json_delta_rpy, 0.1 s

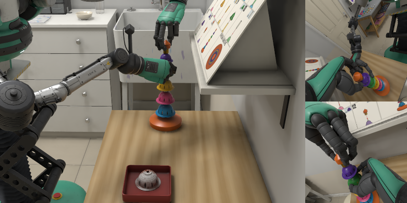R 587 2 212, 22 81 -55, 96 -26 1, 23, tips 16 20 124, 15 71 125, 7 45 62, -10 43 56, -22 42 51. L 588 8 305, 1 0 -100, 47 88 1, 37, tips 16 -21 125, 24 -73 125, 6 -72 125, -10 -41 60, -22 -40 55. Base. Camera 590 -1102 653, -4 89 -45, 100 4 -1

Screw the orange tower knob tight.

{"right": {"grip": 0.08}, "left": {"position": {"x": 0.6, "y": 0.0, "z": 0.1}, "rotation": {"roll": -0.1, "pitch": -0.1, "yaw": 0.4}, "ring": {"ring_x": -0.4, "ring_y": -0.6, "ring_z": 1.9}, "little": {"little_x": 0.4, "little_y": 0.6, "little_z": 1.0}}}
